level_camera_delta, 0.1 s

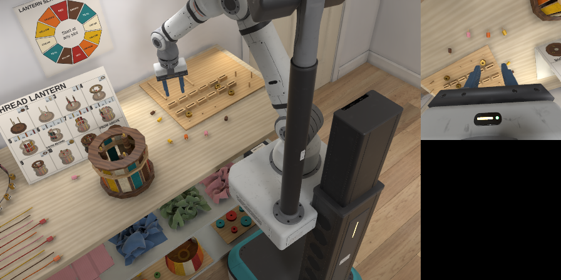R -209 898 1120, 0 100 -1, -97 0 -25, 46. Base. Camera 1092, -6 72 69, 100 9 0

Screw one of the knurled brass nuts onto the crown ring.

R517540540500483500500 B500500500
